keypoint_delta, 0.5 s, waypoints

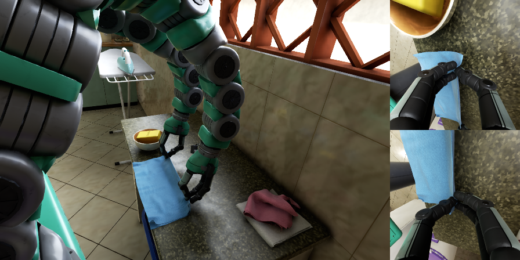R 3 470 461, -30 95 -13, 87 32 38, 0, tips 0 -5 145, 12 6 147, -12 6 147. L -85 469 672, -30 95 -13, 92 32 22, 0, tips 0 8 145, 12 -5 147, -12 -4 146. Camera 511, 2 48 88, 100 -4 0

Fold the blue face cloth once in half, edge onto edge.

R574520529465481488470491490t500510495i500490496m500489495 L570520532468489485470483487t500489495i500510495m500508496
